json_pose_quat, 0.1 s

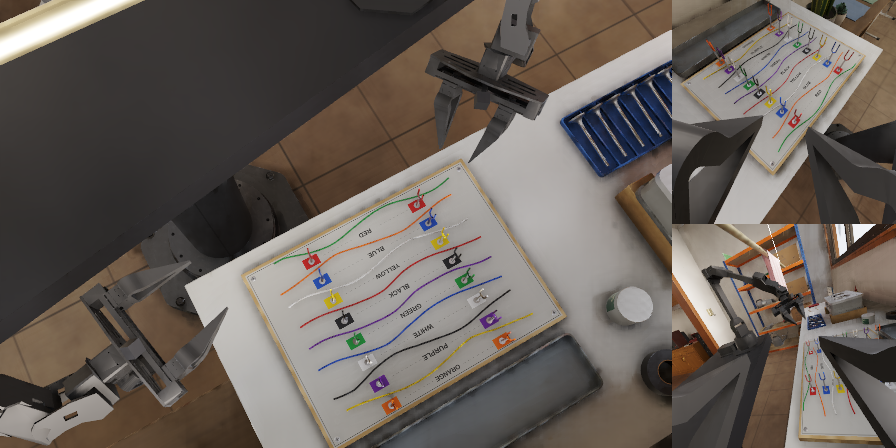R 373 -92 1014, -3 100 -4, 100 3 -8, 66. L 406 284 940, 30 -58 -76, -94 -33 -12, 41. Camera 578 -54 1692, -24 18 -95, 63 78 -1
{"right": {"position": [0.373, -0.092, 1.014], "rotation": [0.519, -0.522, -0.497, -0.461], "gripper": 0.066}, "left": {"position": [0.406, 0.284, 0.940], "rotation": [0.152, 0.752, -0.561, 0.313], "gripper": 0.041}}

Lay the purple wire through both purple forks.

{"right": {"rotation": [0.518, -0.522, -0.497, -0.460]}, "left": {"position": [0.421, 0.268, 0.932], "rotation": [0.130, 0.745, -0.602, 0.256], "gripper": 0.036}}
